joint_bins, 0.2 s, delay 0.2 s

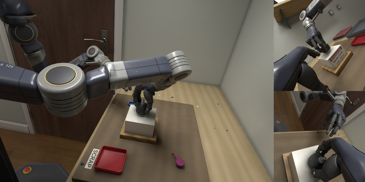R joints 3 87 -73 22 111 -99 -96, 592 -39 134, 0 0 -100, -48 88 0, 43, tips 14 18 124, 25 75 126, 5 75 125, -10 43 56, -22 42 51. L joints 35 18 -28 109 61 -71 -43, 504 97 125, 38 -43 -82, -54 62 -57, 96, tips 15 12 123, 24 -104 125, 6 -106 125, -10 -40 66, -21 -39 60. Torso joints 516. Base. Camera 500 -583 514, 10 86 -49, 99 -7 8

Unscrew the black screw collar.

158 122 125 186 110 176 212 148 128 125 128 127 132 128 129 132 128 128 127 129 128 128 130 128 128 128 128 128 128 128 255 128 128 128 128 128 128 128 128 128 128 128 128 128 128 128 128 128 128 128
